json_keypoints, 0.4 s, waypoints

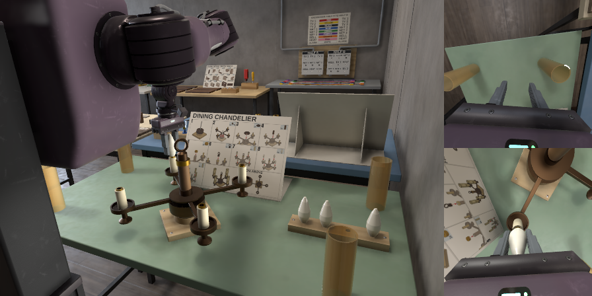R 490 50 962, -1 -1 -100, -95 30 1, 33. L 511 406 1018, 0 0 -100, 96 -26 0, 46. Base. Camera -360 -500 1308, 87 36 -33, 37 -93 -5
{"right": {"points": [491.6, 51.5, 1081.9, 515.4, 42.0, 961.7, 464.7, 57.9, 962.2]}, "left": {"points": [511.1, 405.5, 1137.9, 542.6, 397.0, 1017.8, 478.6, 414.5, 1018.0]}, "base": [0.0, 0.0, 0.000]}

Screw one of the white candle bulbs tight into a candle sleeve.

{"right": {"points": [490.3, 50.6, 1081.2, 501.0, 29.5, 961.5, 478.7, 68.8, 961.1]}, "left": {"points": [511.1, 404.6, 1138.3, 542.7, 396.3, 1018.1, 478.7, 413.8, 1018.4]}, "base": [0.0, 0.1, 0.000]}
